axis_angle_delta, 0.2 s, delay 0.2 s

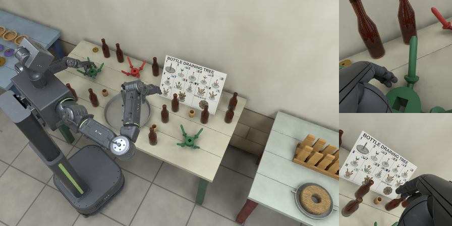R 440 -330 436, 0 0 -100, 100 0 0, 81, tips 13 -10 103, 18 89 104, 3 90 105, -11 90 102, -24 88 86. L 484 380 35, 13 -41 -90, -95 -31 1, 75, tips 13 4 104, 20 -83 105, 5 -84 105, -8 -33 56, -18 -32 50. Base. Camera -148 -1071 1727, 38 39 -84, 70 -72 -1

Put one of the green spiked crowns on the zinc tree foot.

right position: 0.0 0.0 0.0
left position: -0.1 0.1 -1.2; rotation: 0.89 -0.06 0.45 0.3; gripper: 7.6; thumb: 0.0 0.0 0.0; index: 0.0 -0.1 0.0; middle: 0.0 0.0 0.0; ring: 0.0 0.0 0.0; little: 0.0 0.0 0.0
base: 0.0 0.0 0.0
